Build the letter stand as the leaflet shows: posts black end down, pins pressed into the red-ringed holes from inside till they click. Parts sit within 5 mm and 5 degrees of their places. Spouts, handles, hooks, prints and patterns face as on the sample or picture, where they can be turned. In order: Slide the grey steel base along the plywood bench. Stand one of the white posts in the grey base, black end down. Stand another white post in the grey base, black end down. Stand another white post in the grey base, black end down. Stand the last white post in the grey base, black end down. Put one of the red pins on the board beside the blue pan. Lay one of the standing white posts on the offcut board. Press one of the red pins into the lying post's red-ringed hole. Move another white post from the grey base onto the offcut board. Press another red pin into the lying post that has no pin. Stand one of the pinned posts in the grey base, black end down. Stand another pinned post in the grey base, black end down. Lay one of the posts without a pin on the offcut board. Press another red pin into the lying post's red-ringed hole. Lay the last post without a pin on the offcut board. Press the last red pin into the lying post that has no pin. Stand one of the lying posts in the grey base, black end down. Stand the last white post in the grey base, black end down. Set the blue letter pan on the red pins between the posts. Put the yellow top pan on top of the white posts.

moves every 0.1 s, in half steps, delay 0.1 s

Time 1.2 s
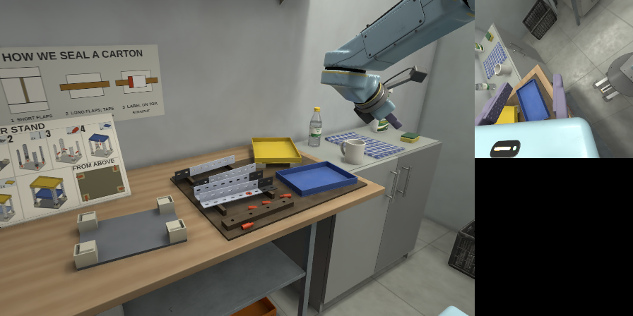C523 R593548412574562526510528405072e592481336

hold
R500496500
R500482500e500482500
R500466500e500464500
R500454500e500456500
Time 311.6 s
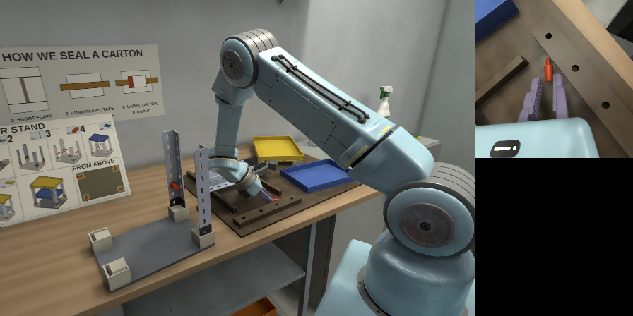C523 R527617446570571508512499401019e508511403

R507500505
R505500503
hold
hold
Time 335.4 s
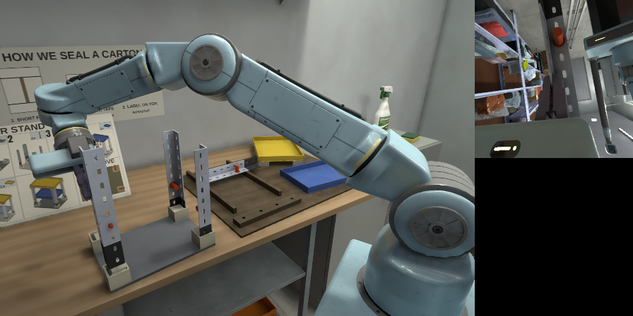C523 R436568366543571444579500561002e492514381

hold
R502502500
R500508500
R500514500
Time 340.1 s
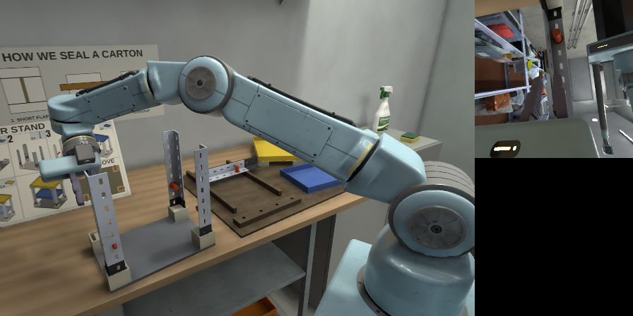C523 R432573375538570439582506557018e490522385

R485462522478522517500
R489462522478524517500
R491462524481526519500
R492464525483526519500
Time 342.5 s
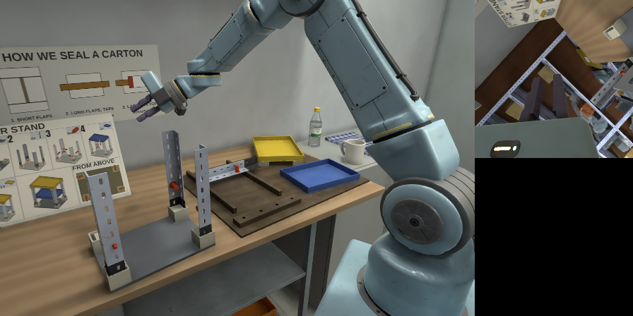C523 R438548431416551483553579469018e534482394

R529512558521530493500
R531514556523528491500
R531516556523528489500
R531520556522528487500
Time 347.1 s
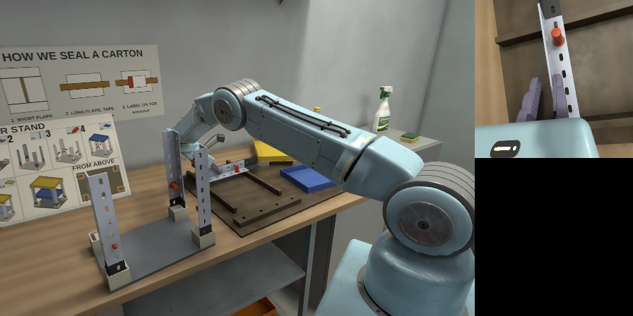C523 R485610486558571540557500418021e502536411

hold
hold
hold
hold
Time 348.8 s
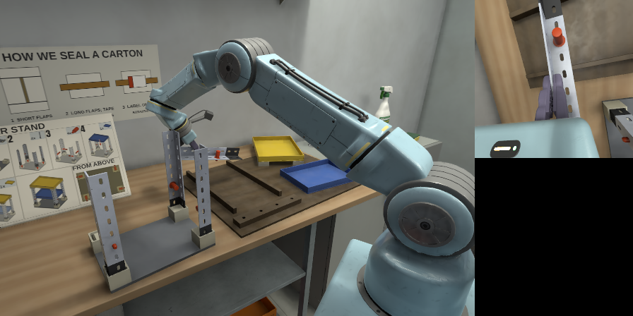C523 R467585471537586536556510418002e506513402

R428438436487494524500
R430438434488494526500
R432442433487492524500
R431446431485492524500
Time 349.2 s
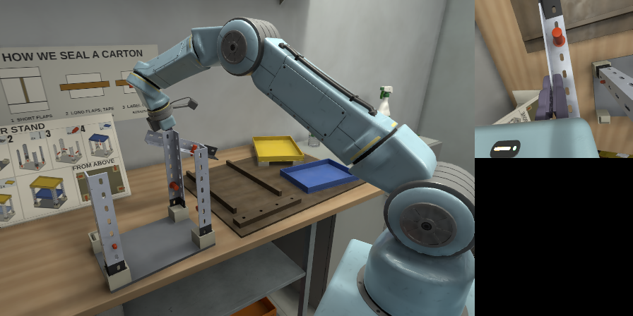C523 R452572456518594529558514419002e507505396

R428448426482492527500
R432454423480494527500e509486495
R436462424480494527500
R441470426478492528500
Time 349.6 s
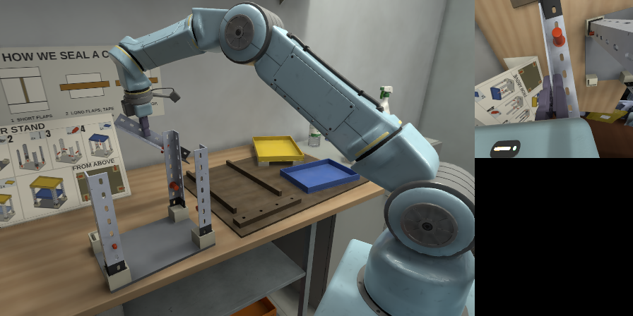C523 R437561440498599517559515421002e509501393

R446478425476492528500
R455488430476494528500
R460494433474496528500
R468500436474496526500
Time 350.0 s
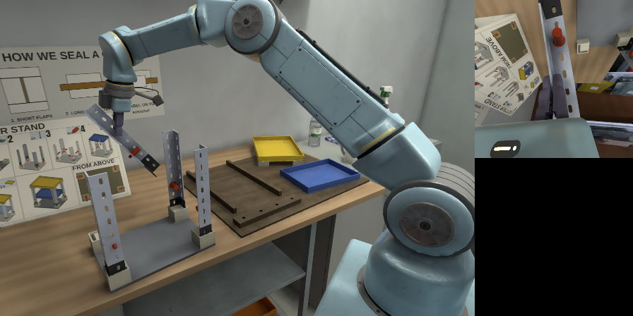C523 R424556424476597499561514422002e511498393

R473508439472496526500
R477514443471498524500
R482520446471498524500
R484524450471498522500
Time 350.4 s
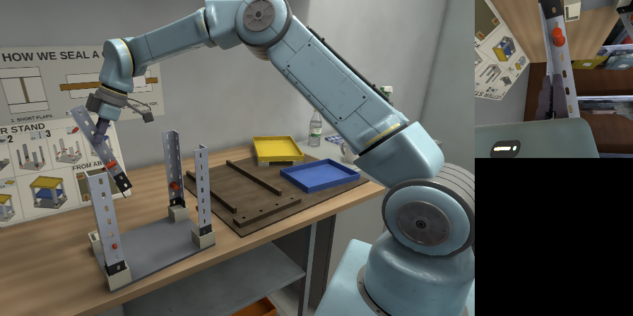C523 R418557410458588478561510421002e515497397

R489528455471500520500
R493532465476500518500
R496534476484500513500
R500528486489500508500
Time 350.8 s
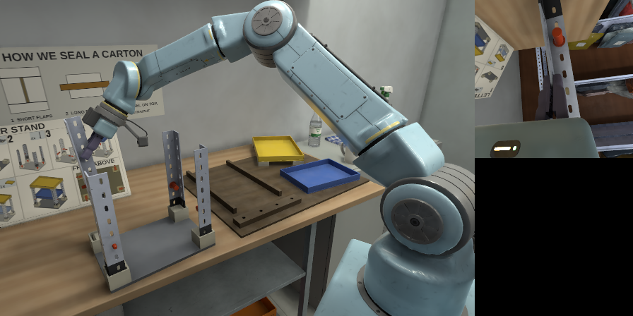C523 R415563400446575462561503421002e519501405

R499520494
R502510500
hold
hold
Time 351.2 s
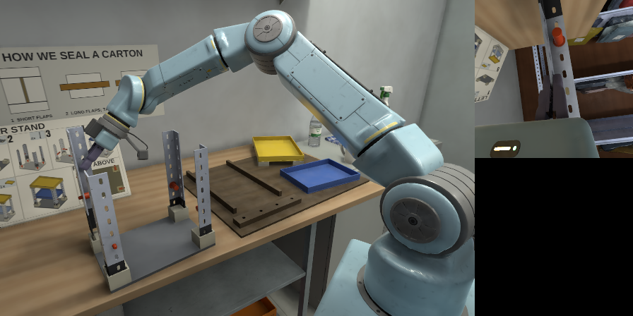C523 R415568398443571458561502421002e519504409

hold
R500502500
R500508500498500502500
R500514500
R500518502
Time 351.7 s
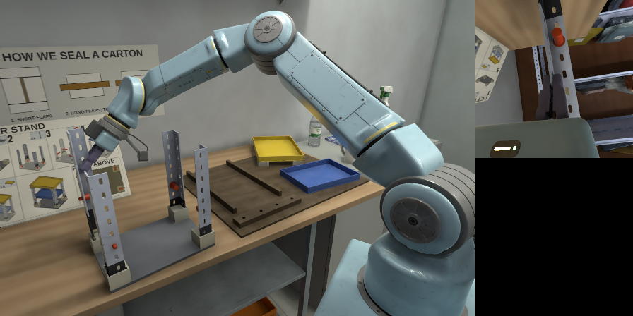C523 R415569398443571458561502421002e519505409

R500520500
R500520500
R500514498
R500508498
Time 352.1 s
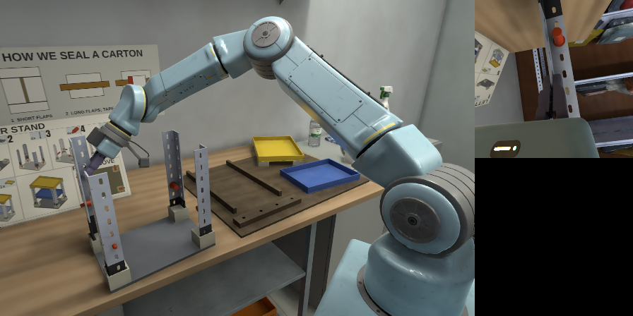C523 R415573398443571458561502421002e519507411

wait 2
R500498500
hold
R500500500
R500506500
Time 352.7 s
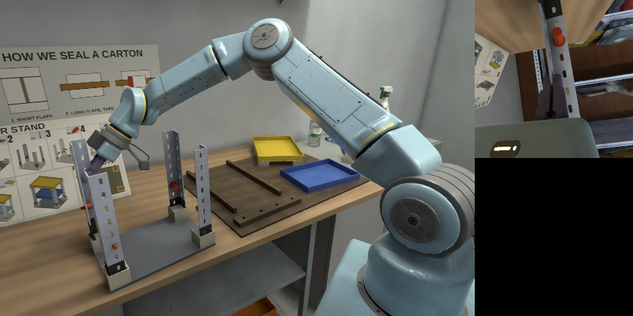C523 R415574398443571458561502421002e518508411

R500512500
R500524498500500500500
R498532498
R498528500
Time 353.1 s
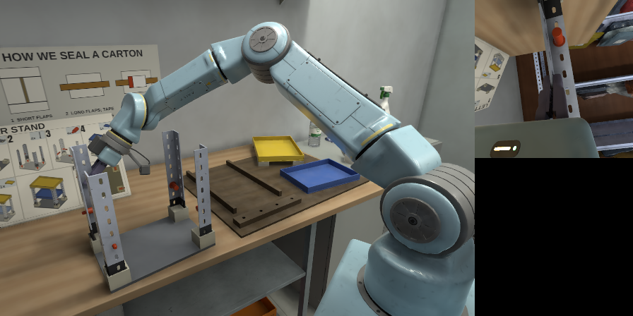C523 R414579398443571458561502420002e517510412

R500518500500500500500
R498520498
R498518498
R500512500
R500504500
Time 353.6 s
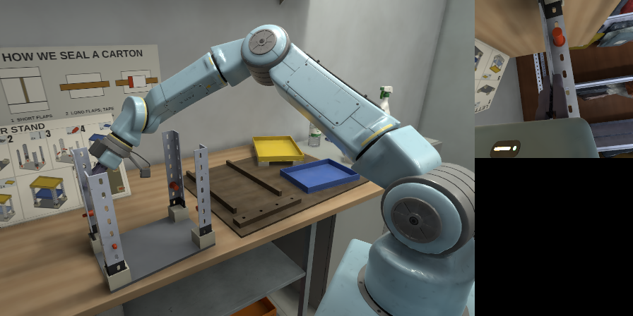C523 R415579398443571458561502420002e517511412

R500502500500500500500
hold
hold
R500500500
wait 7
R500500500500500500512
hold
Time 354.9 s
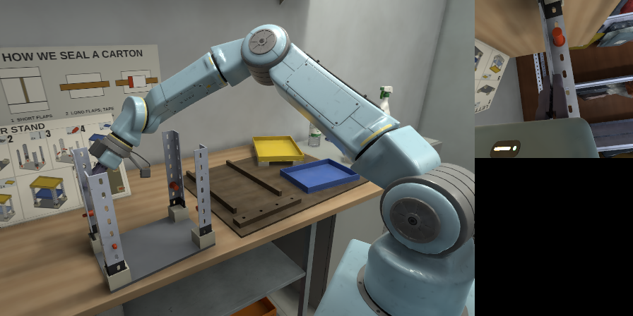C523 R415579398443571458561502420002e518510412

hold
hold
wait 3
R504500499
R517494504
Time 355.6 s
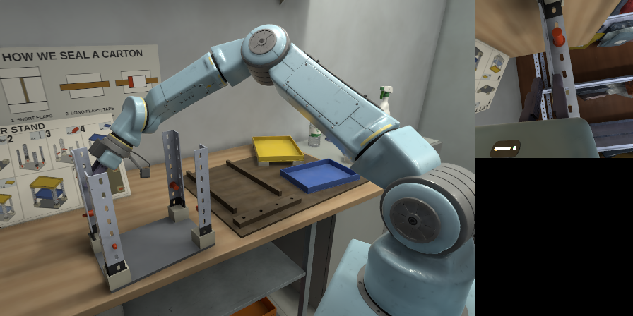C523 R415579398443571458561502420018e518510412

R528482510502500498500
R539464517504504497500
R547448517505508495500
R557434516511514492500
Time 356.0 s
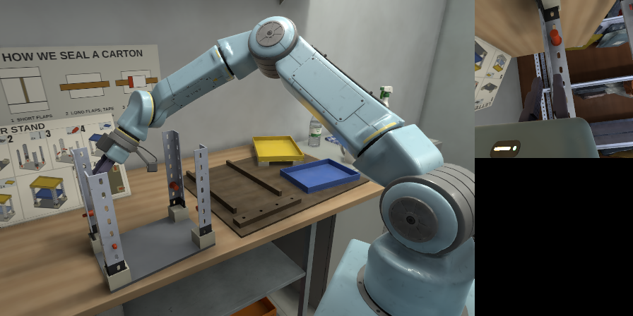C523 R420575400443572460560502420018e523505412

R563428513514518488500
R569430516516520486500
R576440525518522485500
R584452536516520486500
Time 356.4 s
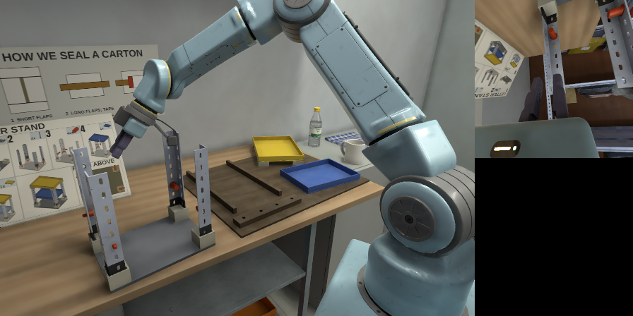C523 R436559405445580477548507412018e537482397

R589466543514518486500
R591480553512516484500
R593486557512514484500
R592494559510512486500
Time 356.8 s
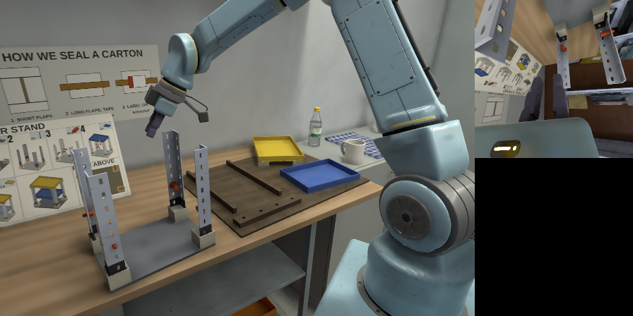C523 R455552414452587492536512408018e548472388

R594502563508512487500
R592508563508510487500
R591512565508508489500
R588516564506508489500
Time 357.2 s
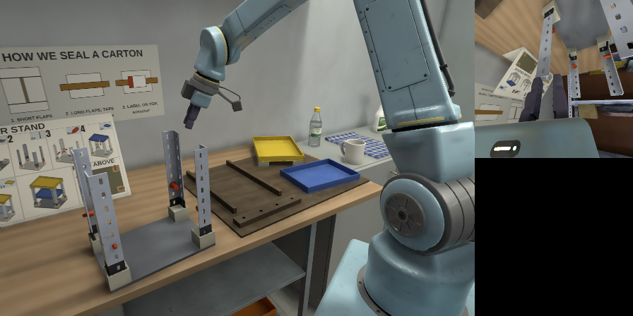C523 R473552426459591501530515406018e555470386

R588518564504508487500
R586522564504506487500
R585524566504504489500
R582526565502504490500
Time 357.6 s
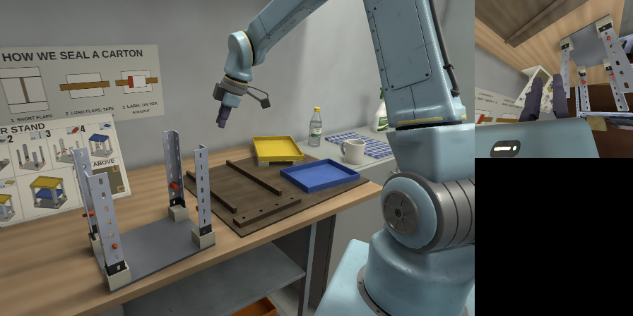C523 R494557442468595508526516405018e561470388

R583528567502504490500
R580530565502502490500
R580534563502502490500
R580536565502502490500
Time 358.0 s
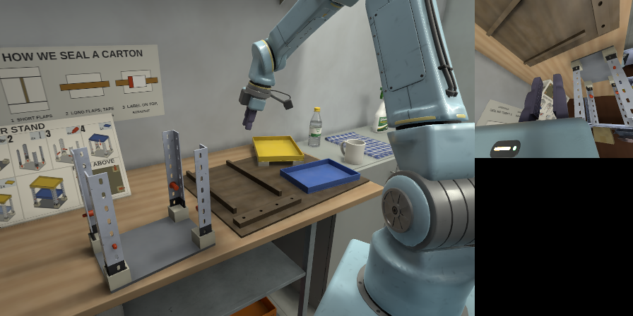C523 R512563456476597510525516405018e566473395

R578536565502500490500
R578540565500500488500
R574540564500500488500
R574542564501498490500
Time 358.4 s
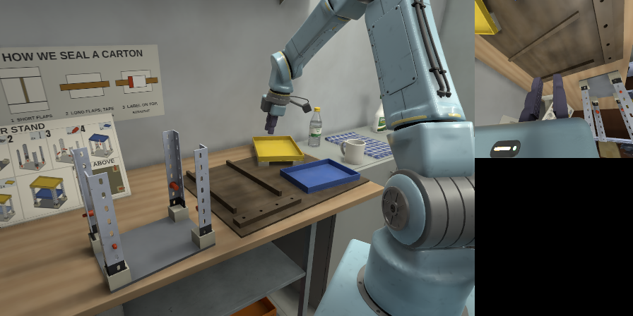C523 R528570469483598511526515405018e568477403

R574546564501496490500
R574550566498496488500
R570552562498494488500
R568556563498492488500
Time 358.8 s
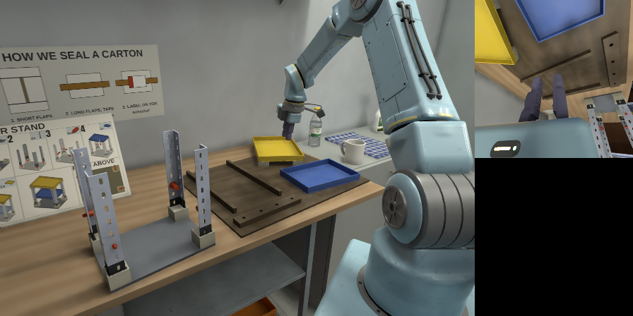C523 R544580483491599509529512405018e572486414

R566560561498490486500
R559566556496486486500
R550572551496484486500
R541572545496486488500
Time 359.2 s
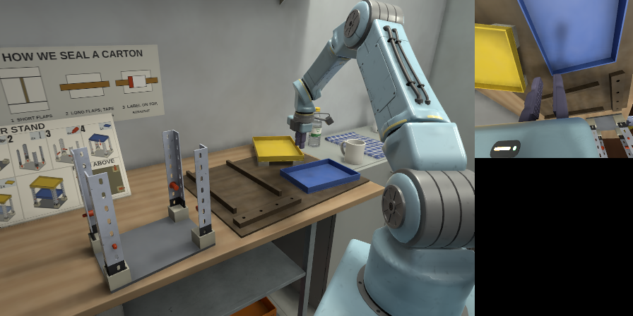C523 R558593496500600507538506408018e575499426

R525564533497488490500
R513548518
R503530510500498498500
R501514504
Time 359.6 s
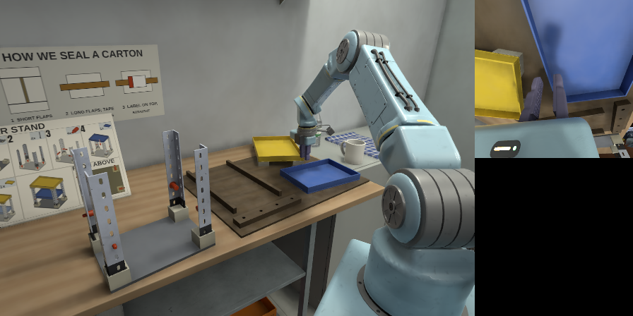C523 R565608504507600504545500411018e574513435

hold
hold
hold
R498506500500500500508
R498512502
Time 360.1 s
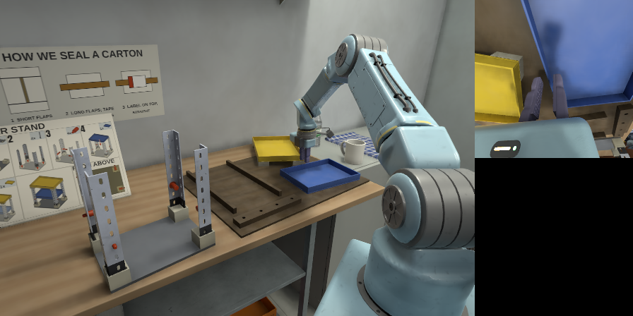C523 R565609504507600504546500411018e574513435

R499522504500500498500
R499528506
R497528507
R497522507
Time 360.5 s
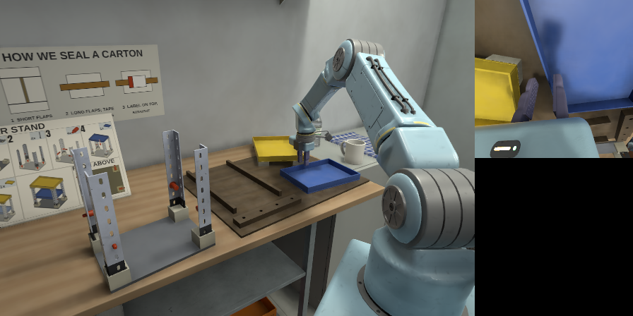C523 R564613505508600504546500411026e573517437

R497514507
R497508505
R498504502
hold
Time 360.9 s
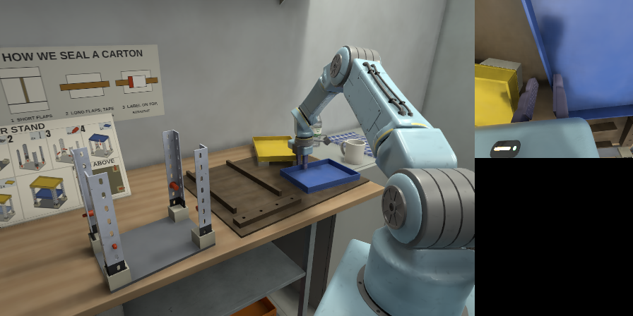C523 R563617506508600504546500411026e573520439

hold
R500500500500500500474
hold
hold
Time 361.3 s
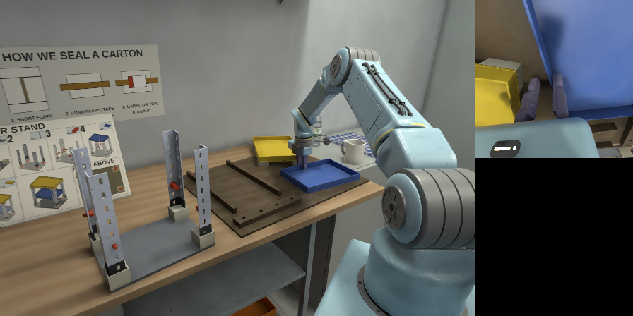C523 R563617506508600504546500411017e573520439

hold
hold
hold
R500492500
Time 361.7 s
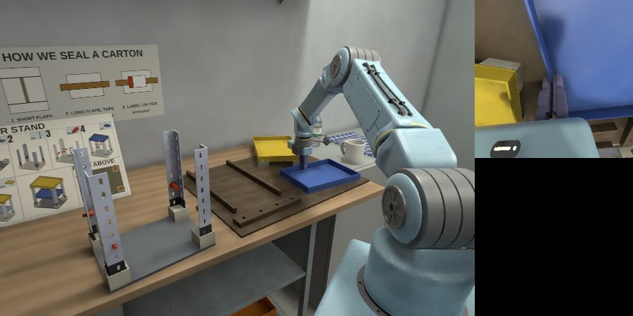C523 R563617506508600504546500411002e573520439

R500482500
R495464497
R489448492
R475432481500498498500
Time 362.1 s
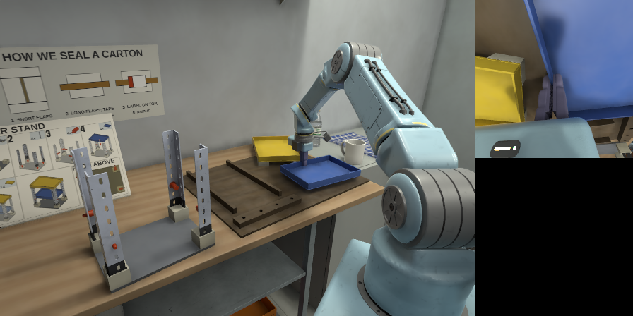C523 R563612506508600504546500411002e573517437

R461422471500496498500
R446418461498496500500
R439420456498496500500
R436424453500494500500
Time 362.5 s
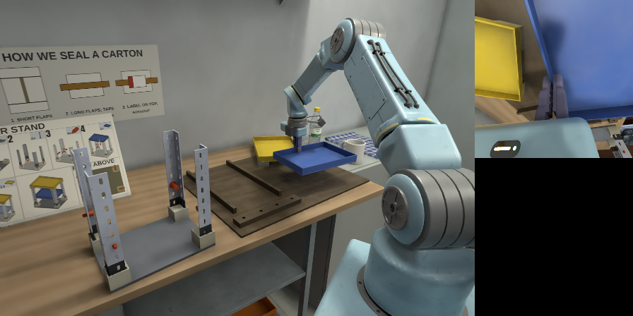C523 R553595499508600504548500412002e569505430

R434426451500494500500
R432426449498494500500
R430430450498494498500
R428434450
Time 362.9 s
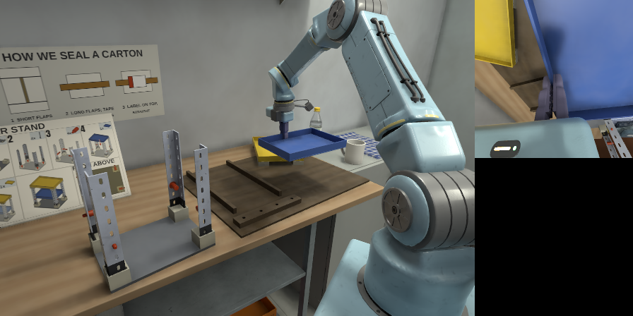C523 R539579488508600505552500414002e563493420

R426438448500496500500
R423442447500494500500
R421444443498494500500
R421450443498496500500
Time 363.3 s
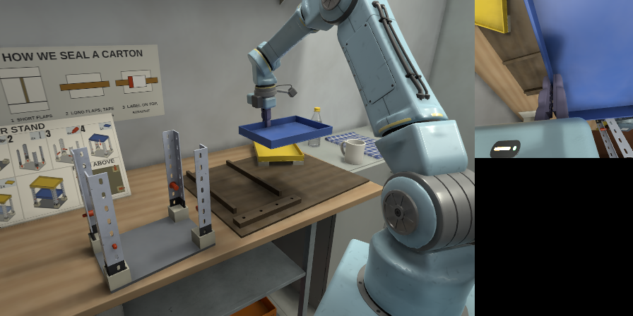C523 R520564475507600505555500417002e555483408

R421454445500496500500
R415456442500496500500
R414460440500496498500
R416464440500496498500
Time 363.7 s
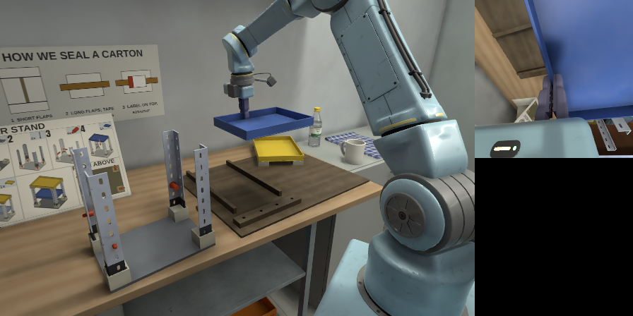C523 R504556464507600506557501418002e550480402

R414466440498496500500
R412470438498496500500
R412474436
R411478434500498500500
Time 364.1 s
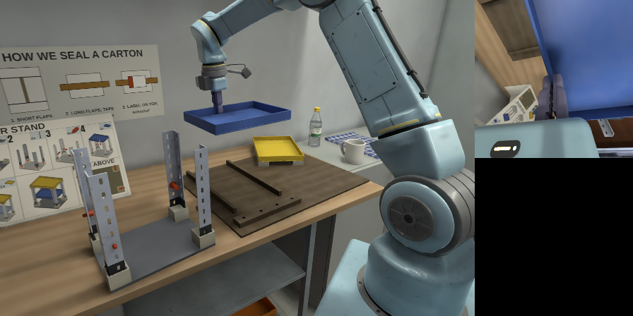C523 R485549451507600505559500420002e542479396

R414480438
R412482436500498500500
R413482434
R413484434500498500500
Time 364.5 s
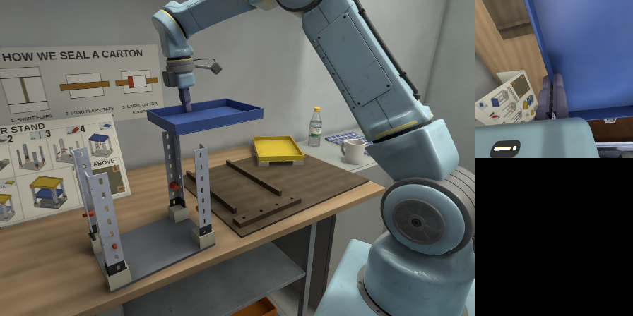C523 R464544434507600506560501420002e529482390

R413486434
R413488434
R415488434
R426498440
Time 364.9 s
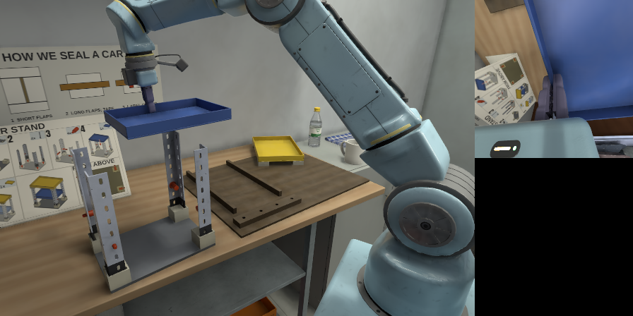C523 R447541422507600506561501420002e519486386

R438512451
R459526468
R477534481
R493530493
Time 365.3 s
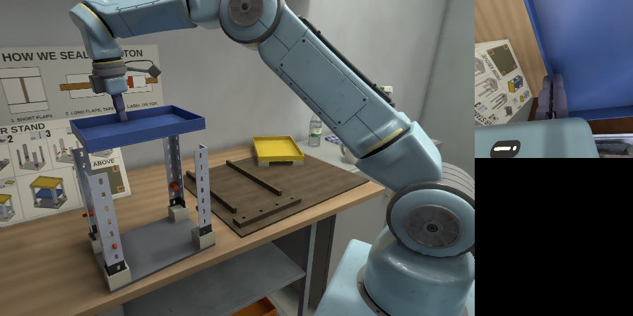C523 R435545412507600506561501421002e509493382

R498520498
R500510500
hold
hold
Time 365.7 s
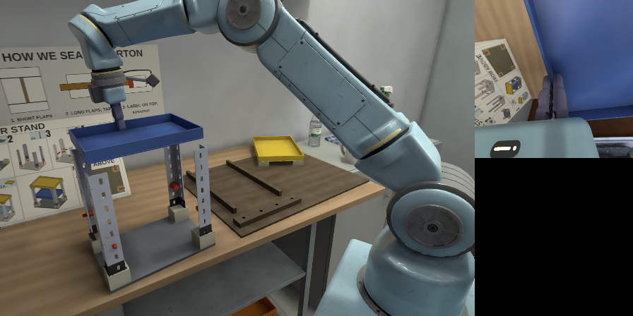C523 R435549412506600506561501421002e508494382

R502506500502498498500
R504512501503498493500
R504514501503500493500
R502516502503500493500
R502514500
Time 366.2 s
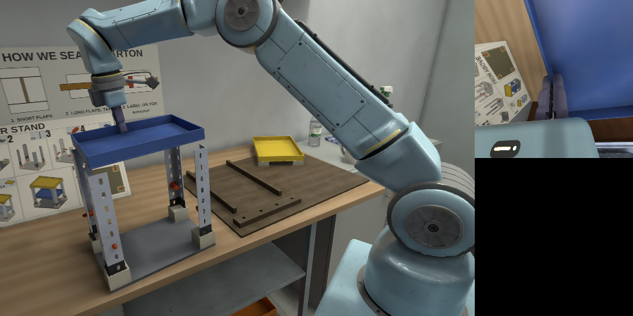C523 R435551412509599508561501421002e507495382

R498512498
R497508496
R495506495498500502500
R495506495e505502509
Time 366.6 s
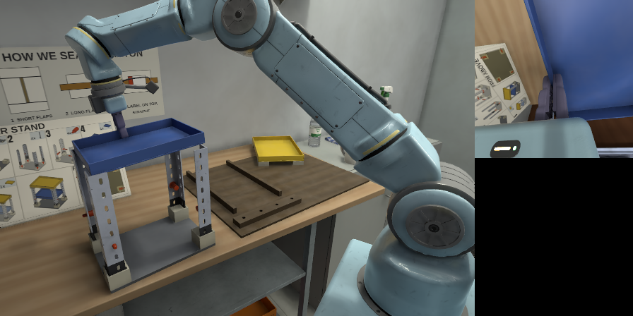C523 R435554412511599509561500421002e506496382

R498506498496500503500e508502511
R500508502497500505500
R502508502497500505500
R504506499496500503500
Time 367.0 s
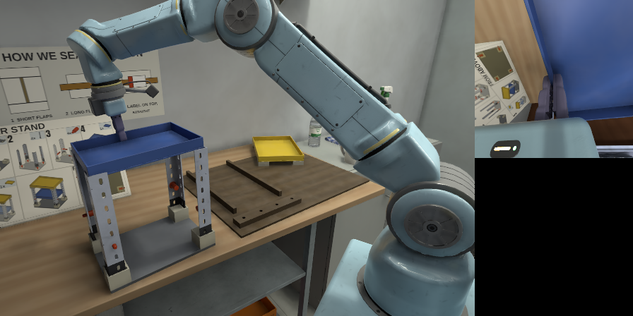C523 R434555412508599507561501421002e507496384

R502504502
R502502502498500500500
hold
hold
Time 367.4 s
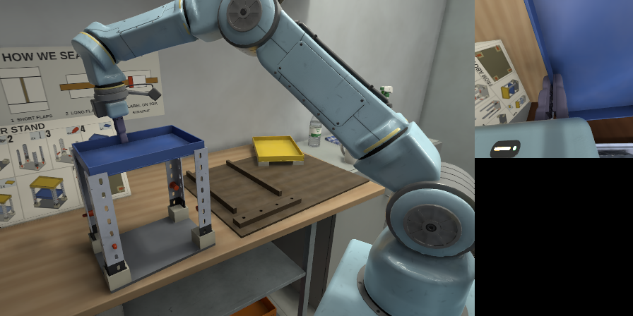C523 R435556412506600506561500421002e508495385

R500498500500500500500
R500500500
R500512500
R500526500
R500548500
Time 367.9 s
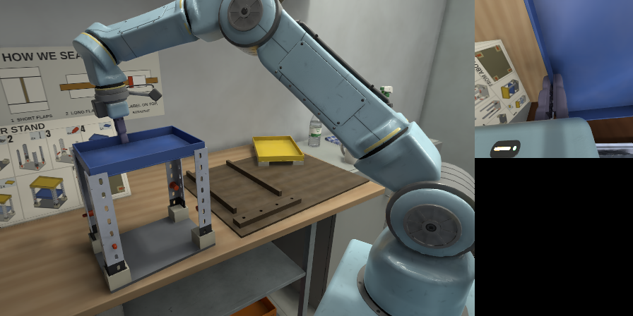C523 R435557412506600506562501421002e508495385

R500568498
R500582498
R500584500500500500500
R500582500
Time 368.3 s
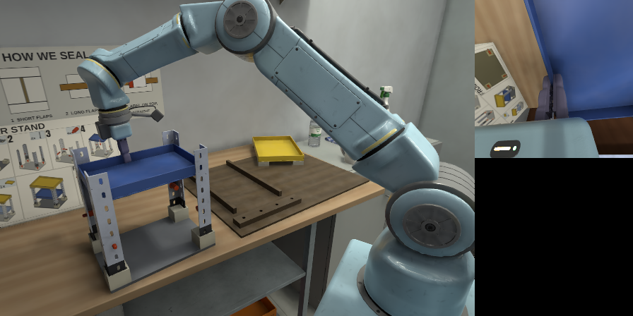C523 R435571412506600506562501421002e507498387

R500576500
R500558500
R500540500
R500522500
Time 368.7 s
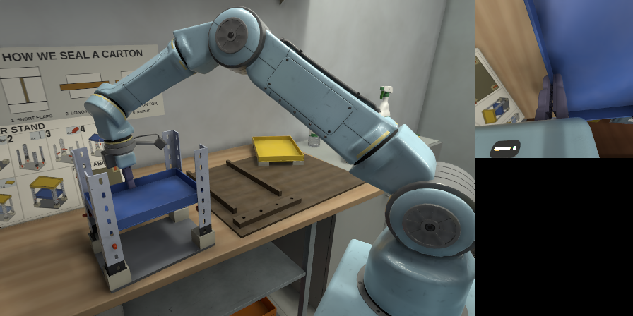C523 R434587412506600506562501421002e503504389

R500512500
hold
hold
hold
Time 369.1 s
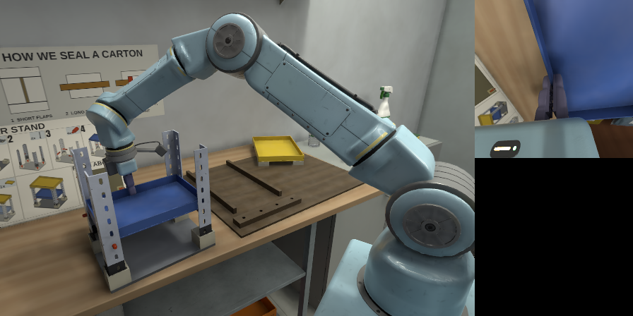C523 R434591412506600506562501421002e502506390

R500500498500500500520
hold
hold
hold
hold
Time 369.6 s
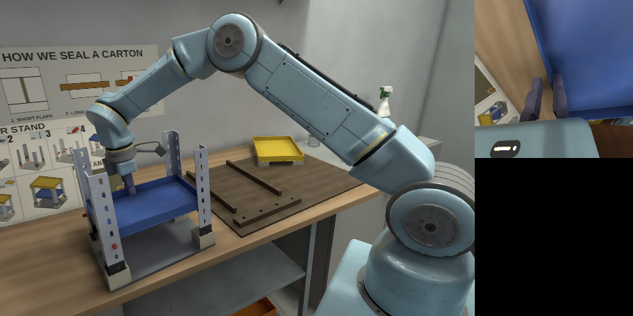C523 R434591412506600506562501421024e502506390

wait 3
R502498500
R504494497
R505478495
R507462493502502502500
